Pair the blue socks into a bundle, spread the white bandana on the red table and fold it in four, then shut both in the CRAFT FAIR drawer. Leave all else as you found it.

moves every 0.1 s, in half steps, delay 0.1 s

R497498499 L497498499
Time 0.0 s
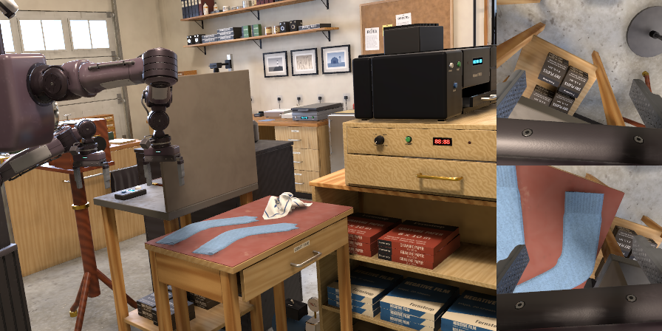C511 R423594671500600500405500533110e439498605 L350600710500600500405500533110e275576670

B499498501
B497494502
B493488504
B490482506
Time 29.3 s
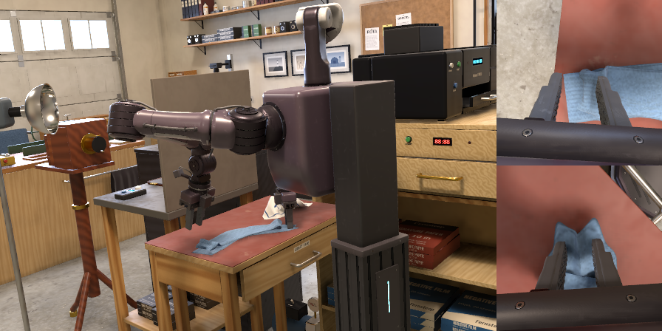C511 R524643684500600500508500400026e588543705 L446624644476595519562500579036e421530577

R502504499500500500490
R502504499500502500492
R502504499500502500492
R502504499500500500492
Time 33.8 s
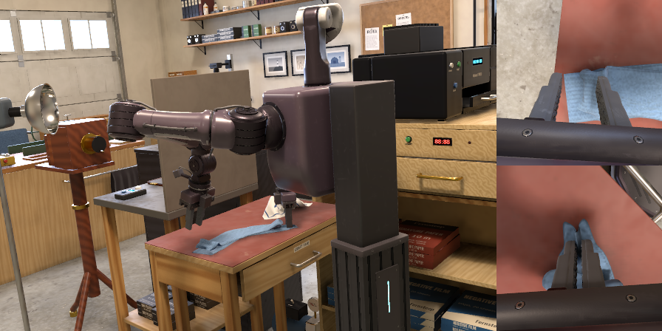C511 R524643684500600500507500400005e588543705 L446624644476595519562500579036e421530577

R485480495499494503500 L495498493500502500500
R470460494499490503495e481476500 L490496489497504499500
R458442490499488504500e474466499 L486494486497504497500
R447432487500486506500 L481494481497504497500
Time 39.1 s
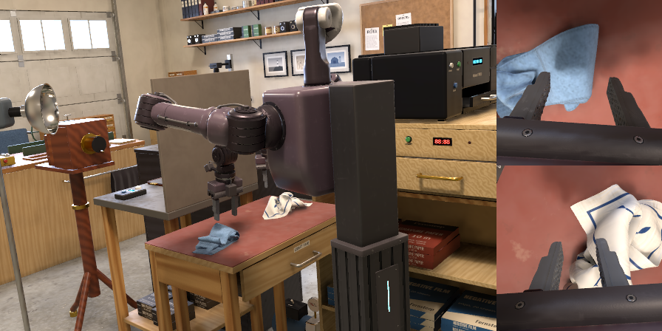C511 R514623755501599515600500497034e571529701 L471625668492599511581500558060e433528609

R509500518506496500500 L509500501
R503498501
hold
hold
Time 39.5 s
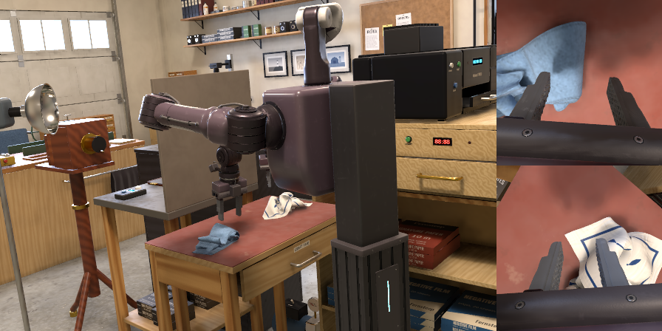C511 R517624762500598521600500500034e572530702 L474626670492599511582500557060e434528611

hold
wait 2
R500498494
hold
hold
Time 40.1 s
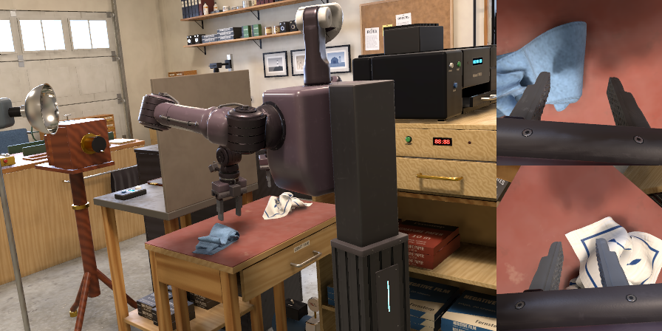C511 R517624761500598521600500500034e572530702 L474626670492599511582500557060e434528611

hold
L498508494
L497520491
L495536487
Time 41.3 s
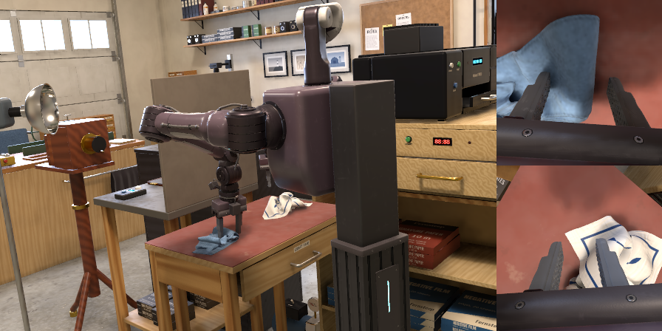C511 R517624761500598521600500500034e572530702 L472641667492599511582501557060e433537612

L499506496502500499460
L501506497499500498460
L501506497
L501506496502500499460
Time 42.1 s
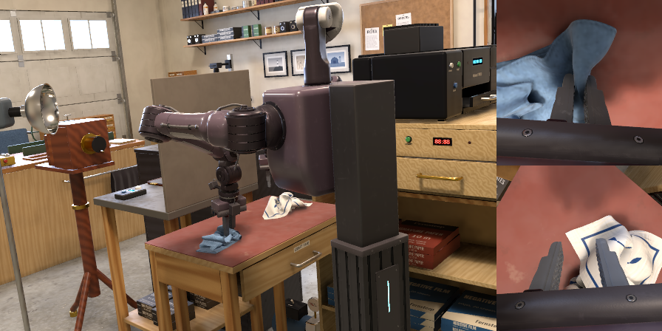C511 R517624761500598521600500500034e571530702 L472641667491599512582500557010e433537612

L501506497499500498495
L503506497500500500495
L501506496500500500494
L501506496499500498495
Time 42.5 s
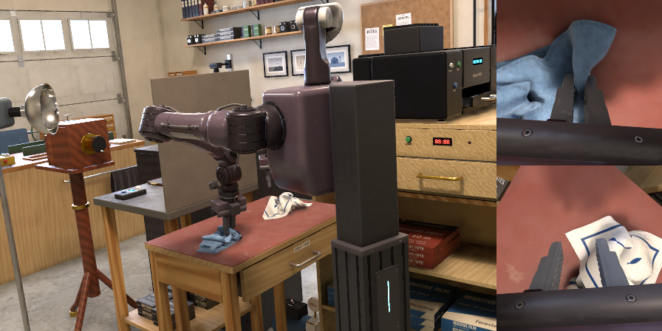C511 R517624761500598521600500500034e571530702 L472641667491599511582501557009e433537612

L501506496499500498495
L501506497500500500495
hold
hold
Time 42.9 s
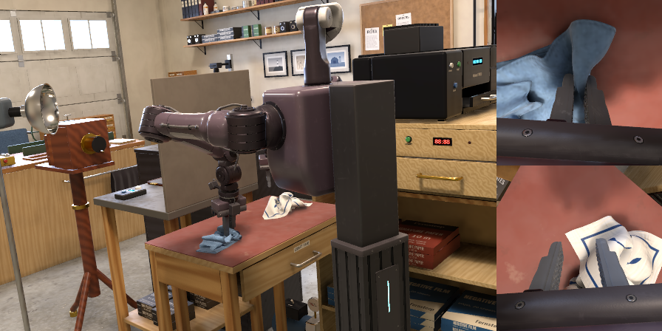C511 R517624761500598521600500500034e571530702 L472641667492599511582500557009e433537612

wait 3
L500494494500498500500
L499476492
L495450487499496498500
L491428480499492498500e489458474
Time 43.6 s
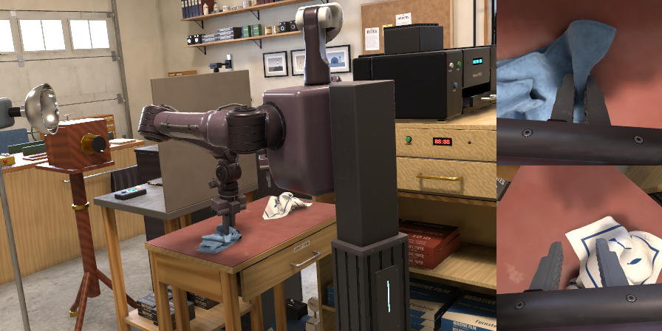C511 R517624761500598521600500500034e571530702 L472639667492599511582500557009e433535611

L482424468500484500500
L476434458500478500500
L468468448500474500500
L464506443498472501500
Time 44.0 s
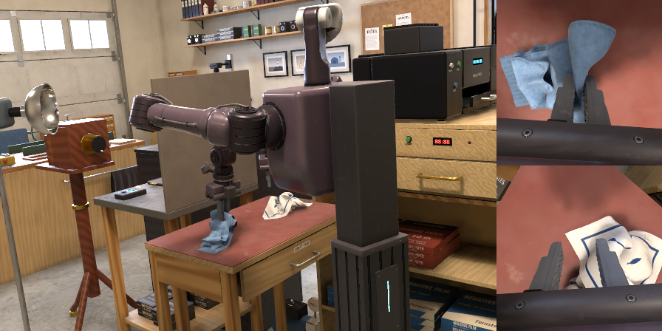C511 R517624761500598521600500500034e572530702 L468623660491599511575499566009e429527602

L470536451498474501500
L481548464500482500500
L491542480500490500500
L496528489501494502536
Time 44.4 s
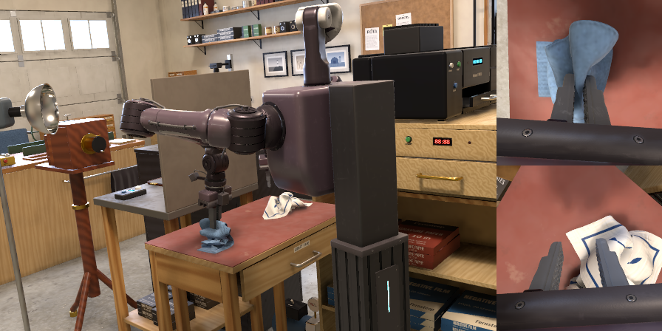C511 R516624761500598521600500500034e572530702 L462629650490599508562500578009e425531594

L498512494
L501502497
hold
hold
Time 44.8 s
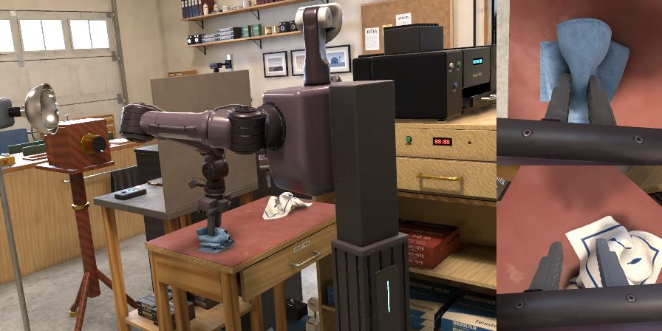C511 R517624761500598521600500500034e572530702 L461633649489599508560500580023e424533594

hold
L501496497
L502484499
L503466501
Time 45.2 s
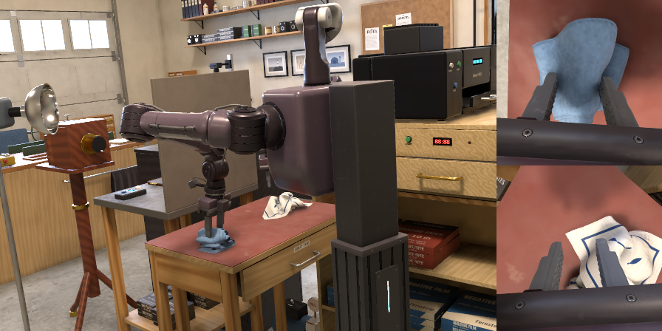C511 R517624761500598521600500500034e572530702 L461633649489599508560500580045e424533594

L507444508500502500500e505468502
L517432517501506502500e514448514
L535444543504512505500e531444546
L550464567507520508500e542462570
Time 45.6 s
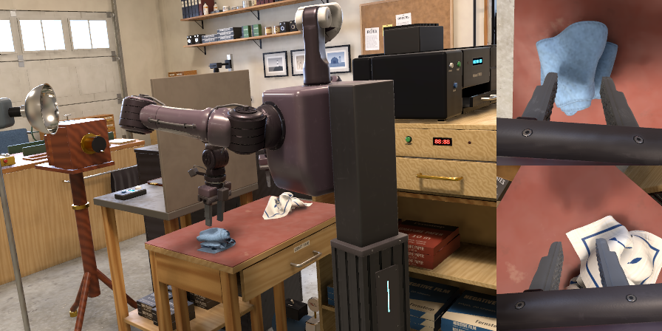C511 R516624761500598521600500500034e572530702 L463622651488599509562500579045e426526594

L563482588510526509500e552482585
L572494600510530511500
L575498603512532510500
L574498601513532508500
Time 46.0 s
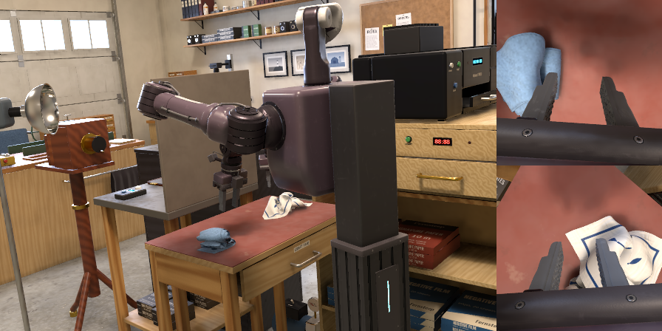C511 R517624761500598521600500500034e571530702 L476617670484597518575500566045e437520612

L574498601515532507500
R501498496 L573500601515532507487
R501504496 L571512596513528506500
R501514496 L565526593510522505500
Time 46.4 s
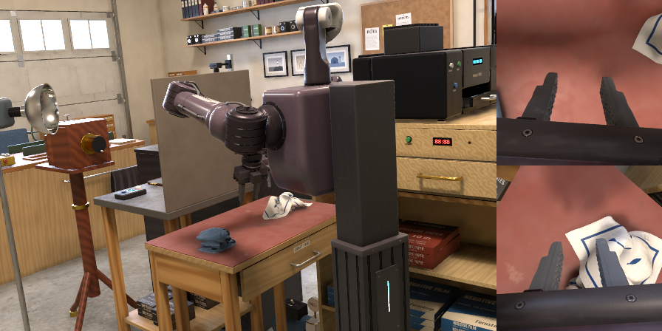C511 R517624761500598521600500500034e572530702 L492617693484594531589500546045e452522628

R501524496500498500500 L558544583507514502500
R499528496 L551556571504506501500
R498524494500498500500e492530501 L535550551
R500516494e499528503 L522532530
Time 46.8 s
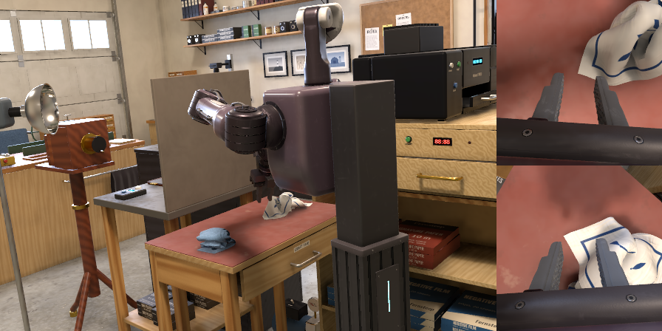C511 R517629761500598521600500501034e571533702 L505627712485592537594501535032e468531639

R502506495 L507514512
hold
L497498497502500499500
hold
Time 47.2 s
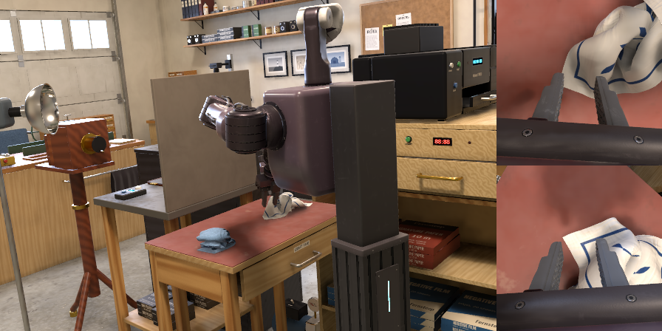C511 R517631761500598521600500501034e571536702 L508631717485592537594500535032e474535641

L499500498
R501504497 L499506498
R501512496 L499512496
R501524496 L499524496
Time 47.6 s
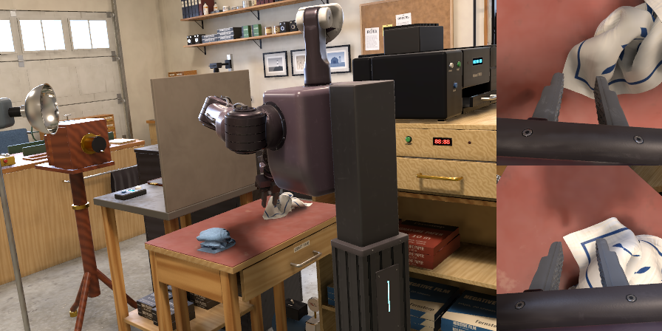C511 R517632761500598521600500501034e571536702 L508632717486591538594500535032e473535641

R501534496 L501534496e503536503
R499538498 L501538496e501542502
R499536498 L497536497e504536501
R501526496 L499526498
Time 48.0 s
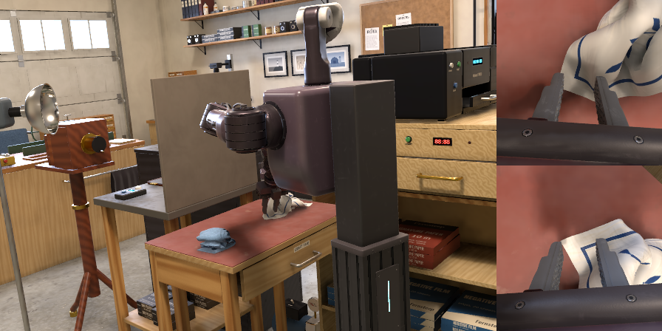C511 R517639761500598520600500501034e569541702 L508639717486592538594500535032e474541641

R501516496 L499514498
L501506496
hold
R501504496
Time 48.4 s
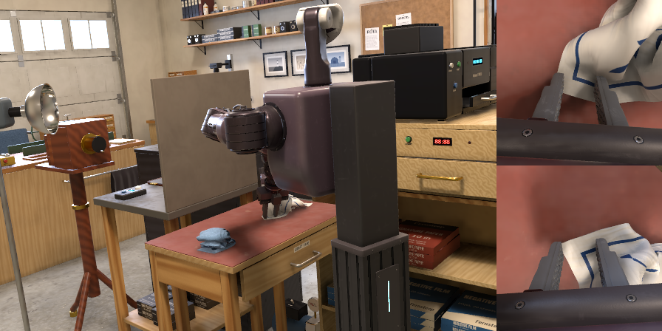C511 R517643761500598521600500501034e568543702 L508642717486591538594500535032e474544641

R501504496500500500490 L499504496500500500490
R501504496500500500490 L499504496500500500490
R501504496500500500490 L499504496498500501490
L499504496498500501490
R501504496500500500490 L497504497500500500490
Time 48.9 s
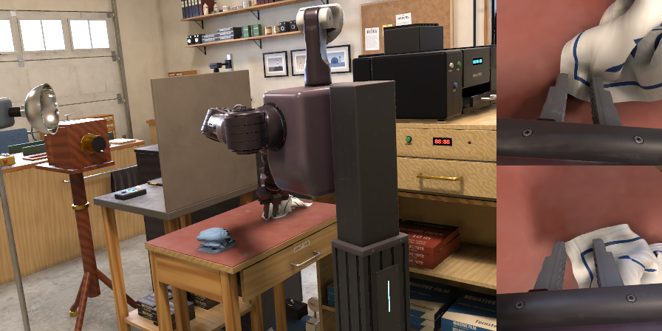C511 R517643761500598521600500501025e568544702 L508642717486591538594500535022e474544641

R501504496500500500490 L497504497500500500490
R501504496500500500490 L497504497498500501490
L499504496498500501494
R501504496498500501492 L499504496500500500494
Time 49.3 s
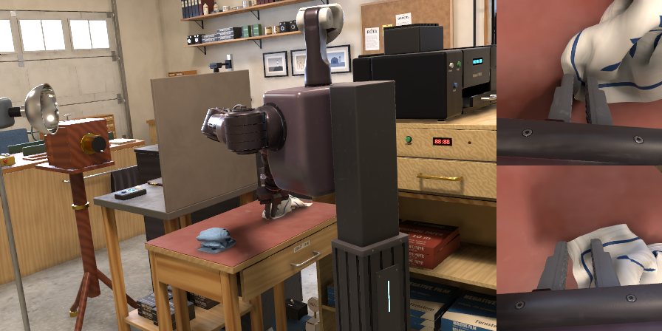C511 R517643761500598521600500501017e568543702 L508642717486591538594500535012e474544641

R502504495498500501492 L499504496500500500494
R502504495500500500492
R502504495500500500493
hold
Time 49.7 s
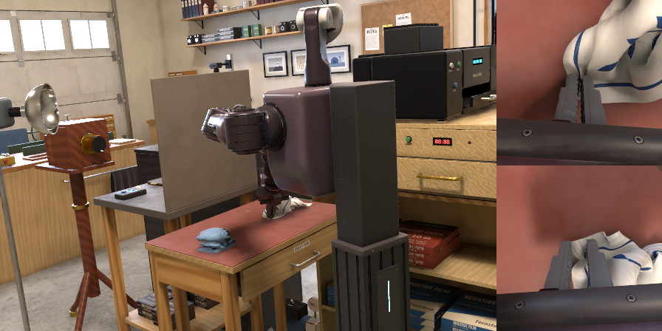C511 R516643761499598521600500501014e569543702 L508642717486591539594500535004e474544641

R501504496500500500495
hold
hold
hold
hold
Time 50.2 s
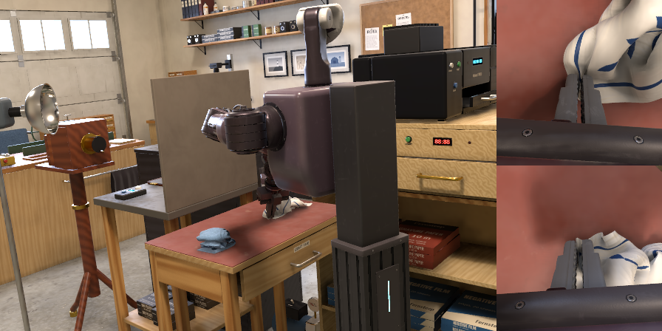C511 R517643761499598521600500501002e569543702 L508642717485591539594500535004e474544641

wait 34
R501492496 L499492496
R501478496 L497476497497498499500
R499450498498500501500 L495450498497494497495
R499426496497502503500 L496426495498490494500
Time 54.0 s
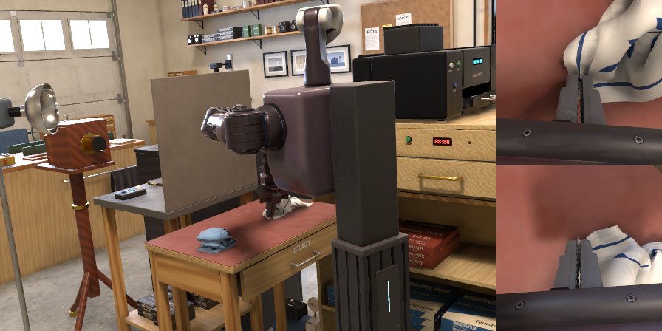C511 R517641761499598521600500501002e570542702 L508640717485592538593500536003e474543641

R496412495492506507500 L485410495495480491500
R488406496486508509500 L473404495490470484500
R483402500483510512500 L458400496487458477500
R476400498483514517500 L449398495488450472500e478448485
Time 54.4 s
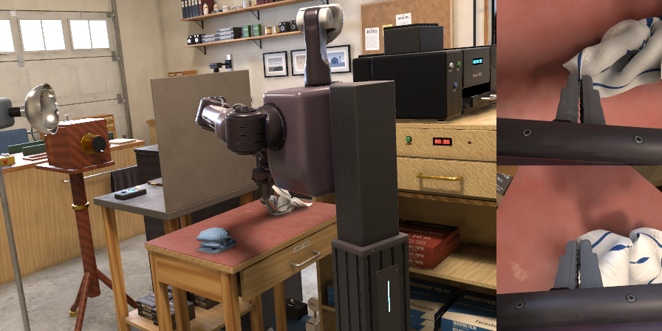C511 R515623761495599515600505497002e572534702 L505622717487594532587495549002e470534639

R476398498481516519500 L447396496491446469500e477430478
R475396496482516521500 L447392496495444468500e473432472
R473400497482516521500e457470480 L440398494499444467500e459448464
R469406496482516521500e451470475 L432402495502442465500e448460457
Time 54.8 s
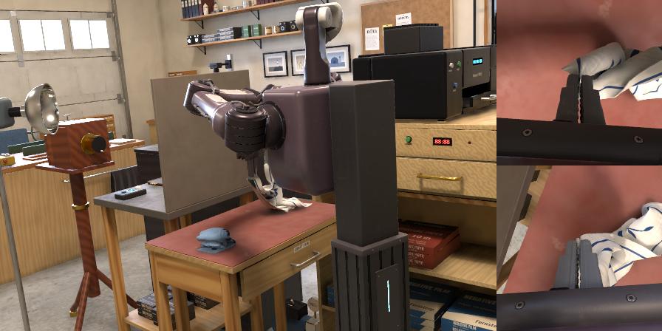C511 R510601762482598503597518485002e569526700 L494599716499597523558482580002e463521634

R463406498485518522500e458478479 L426408495507440466500e441476453
R461412497485520524500e469486484 L421410494512438468500e437490448
R464414496484520525500 L420412495514436469500e437494444
R464416496485520524500 L420412495517436471500e442500444
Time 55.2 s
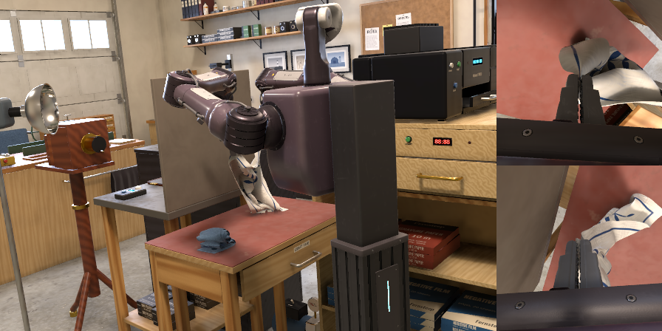C511 R502580763465594494590531469002e562519696 L478578716512594531510468594002e449514622

R464422496487520524500 L421418494519440476500
R464434496488518521500 L421432494520446480500
R465448498492516518500e495500498 L422446496518454485500
R465462498493514515500e497502499 L424460495515460488500
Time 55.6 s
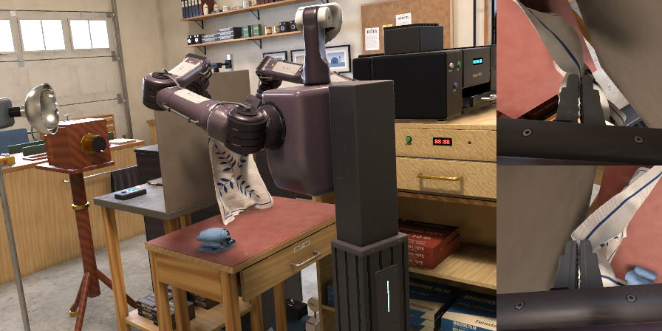C511 R493563763449585491578541452002e558517694 L460561715511586550462458582002e437514609

R468472501494512513500e497504499 L431470497514466491500
R472478499495510510500e496506501 L437476497512472493500
R480482497497508510500 L454482495509480495500
R490488495498506507500 L471488496506486498500
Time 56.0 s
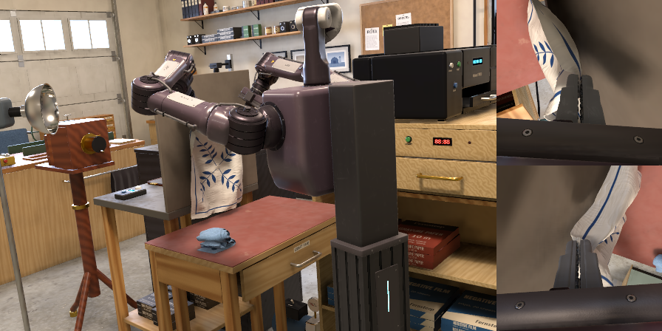C511 R485556764440580492569545443002e559516693 L444554714503580560439454564002e432516601

R499496496 L489494498
R502500495 L499498498502498499500
hold
hold
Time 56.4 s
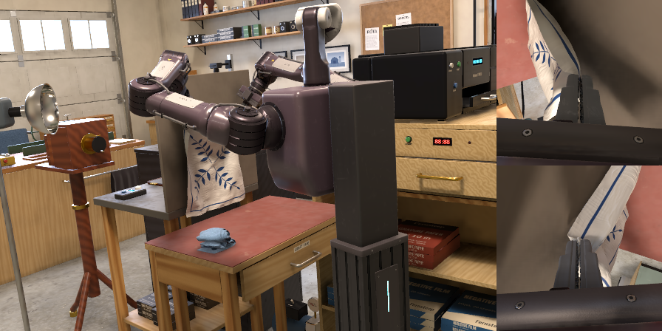C511 R483555764438578492566547441002e558516693 L440552714500578563434453559002e431516599

L501498497
hold
R505500492
R507500491
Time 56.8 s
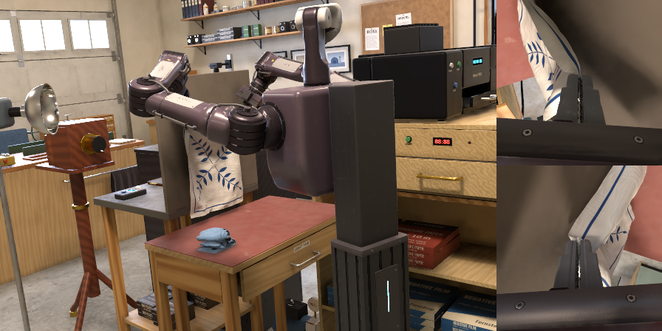C511 R483555764438578492566547441002e558516693 L440552714501578563434453559002e430516599

hold
hold
hold
hold
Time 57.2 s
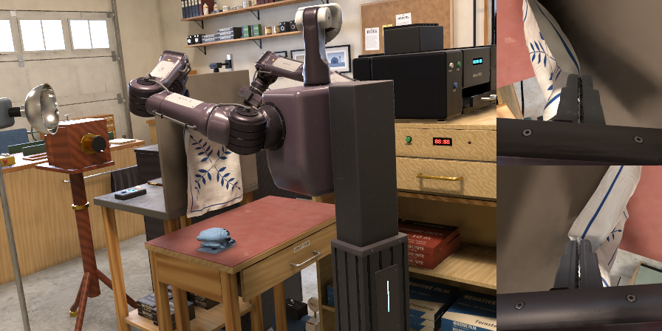C511 R484555764438578492566547441002e559516694 L440552714501578563434453559002e430516599

hold
hold
hold
hold
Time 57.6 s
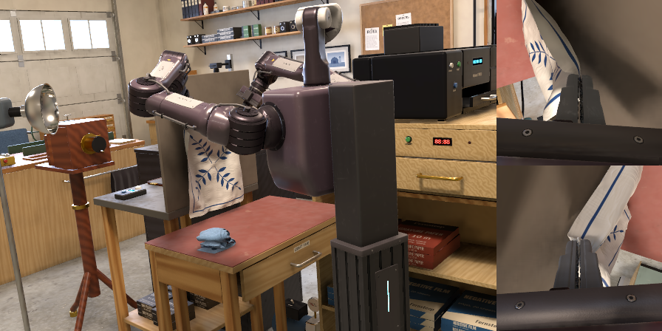C511 R484555764438578492566547441002e559516694 L440552714501578563434453559002e430516599

hold
hold
hold
hold
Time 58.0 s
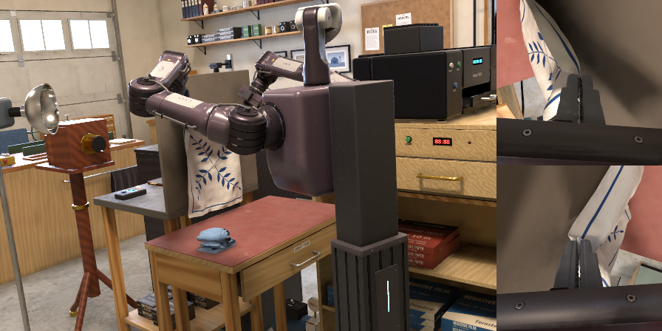C511 R484555764438578492566547441002e559516694 L440552714501578563434453559002e430516599

hold
hold
hold
hold
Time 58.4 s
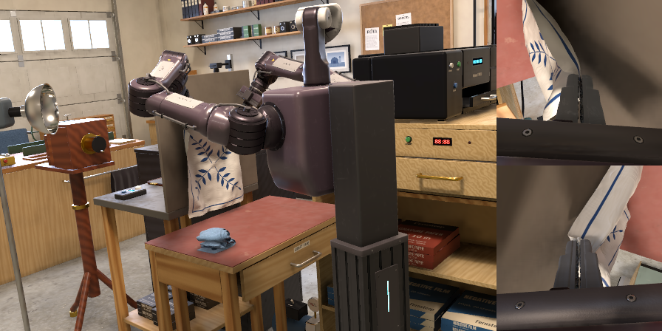C511 R484555764438578492566547441002e559516694 L440552714501578563434453559002e430516599

hold
hold
R506510494 L502510495
R508524493 L504524492
R512546491 L507544489
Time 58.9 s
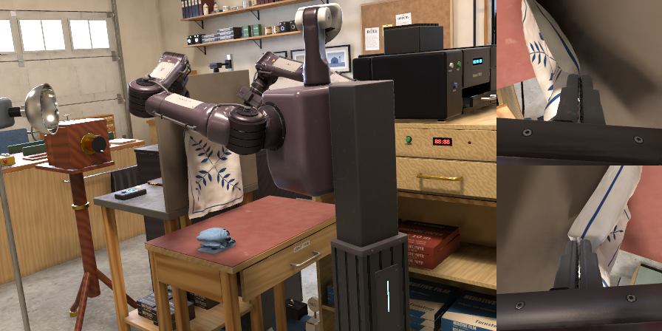C511 R484557764438578492566547441002e559516694 L440554714500578563434453559002e430517599

R515562488 L508558487
R522572484 L512570481
R530574478497500497500e562536531 L519572476497500499500e485532486
R539572467494500494500 L533572467496500495500e489526487
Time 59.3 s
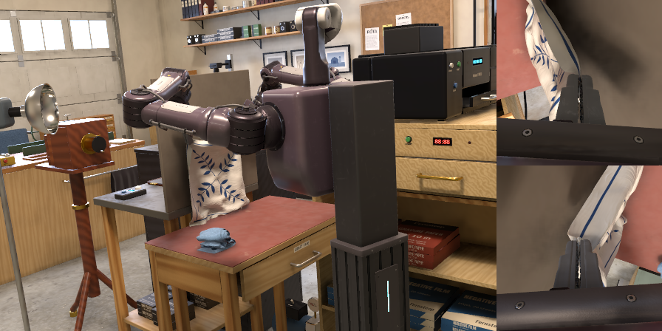C511 R487571762438578492566546441002e566521698 L442568710501578562434453559002e427523595

R546570456494500494500 L544570457493500492500
R557568446492500490500 L553572447490500491500
R562566437490500489500 L564568441489500487500
R565568432489498487500 L568568435488500485500
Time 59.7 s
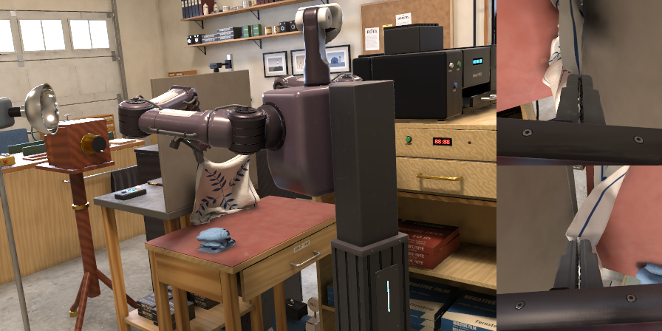C511 R498586753443582488568539438002e586530704 L452584701505581558431461561002e424529591

R570568430488498485500 L571568432486502486500
R572568429494498479500 L575570431485504488500e496522495
R571568432501496472500 L573572431482506492500e499518504
R571570432509494465500 L573574431480508492500e503520514
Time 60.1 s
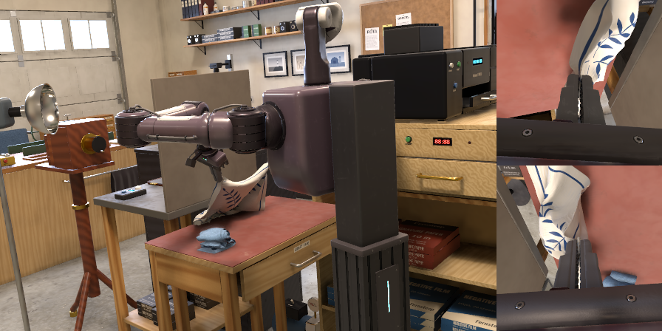C511 R514602739455588484574526437002e603536703 L468599687514586549429474566002e422536588

R570572434515492459500e514490497 L571576432480510492500
R564570436514492461500e497482499 L568574435479512495500
R561568440511490464500e490484502 L564574436478512497500
R559568445504486471500e486494503 L558572443478514499500
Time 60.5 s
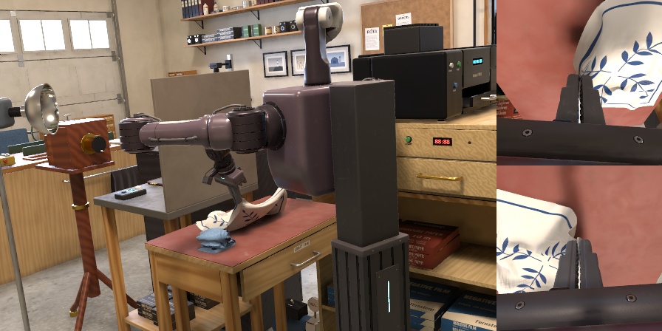C511 R529618725482598491582509443002e608535702 L484616673522592533434489574002e423541591

R555566451499484479500e492506503 L556570448479516501500
R550564455495484485500e499516503 L551566452481518505500
R545558458496484489500e496518501 L546560458483518506500
R535550466499484492500 L537552466488516507500
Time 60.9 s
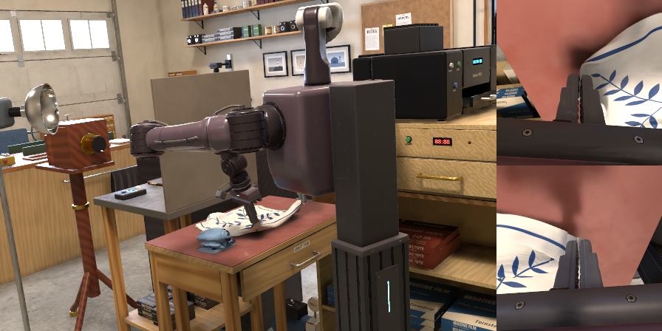C511 R541633715499599489589496454002e607536702 L496632662523596516444500583002e427546600

R527542473501486496500 L528544471491514510500
R518528479501490497500 L518532479495510508500
R510516488502494499520 L512520487498506505520
R504506494502496499500 L506508494499504503500
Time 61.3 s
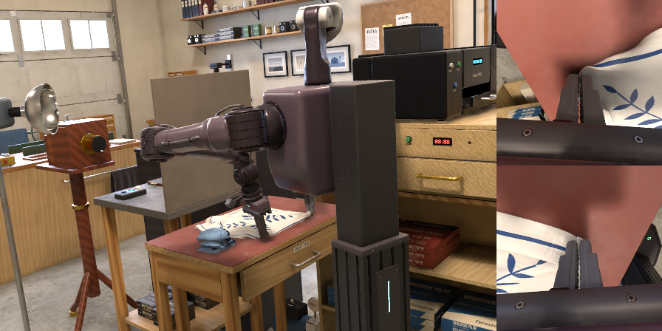C511 R546641710503599490592493462002e609539702 L502641657518598508451502587002e432550609

R501502496
hold
hold
hold
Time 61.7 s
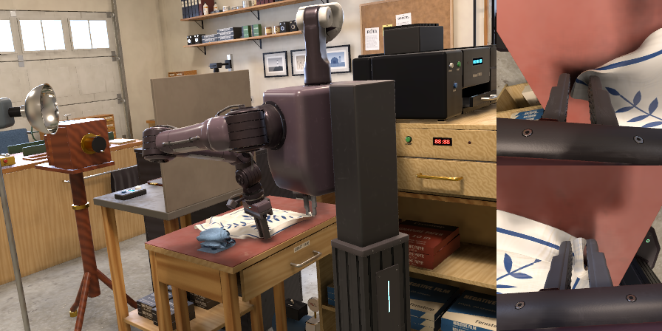C511 R546642710503599490593493463021e609539702 L502641656518598507453502588022e433551610

R501496497 L499498496
R509498495 L500498489
R517498489 L501500480
R530496483 L504498464
